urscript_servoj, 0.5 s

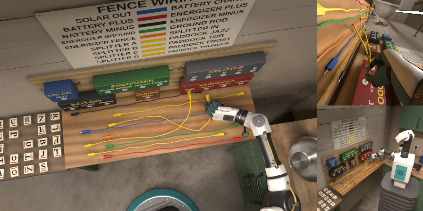R joints 8 58 83 127 -52 -142, 534 -423 101, 91 10 -40, -3 99 16, 2, tips 15 36 123, 16 60 125, 7 45 63, -10 43 56, -22 42 51. Torso joints 428. Base. Camera 288 -89 1293, 25 -10 -96, -37 -93 0
servoj([0.1423, 1.0140, 1.4429, 2.2235, -0.9102, -2.4770])
rq_move(250)
set_thumb([0.015, 0.036, 0.123])
set_index([0.016, 0.060, 0.125])
set_middle([0.007, 0.045, 0.063])
set_ring([-0.010, 0.043, 0.056])
set_little([-0.022, 0.042, 0.051])
set_torso([0.428])
set_base([0.000, 0.000, 0.0000])

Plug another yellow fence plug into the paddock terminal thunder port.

servoj([0.1526, 1.0052, 1.4245, 2.2352, -0.9115, -2.4973])
rq_move(255)
set_thumb([0.016, 0.043, 0.121])
set_index([0.017, 0.054, 0.123])
set_ring([-0.010, 0.043, 0.055])
set_little([-0.021, 0.041, 0.051])
set_base([0.000, 0.000, 0.0001])
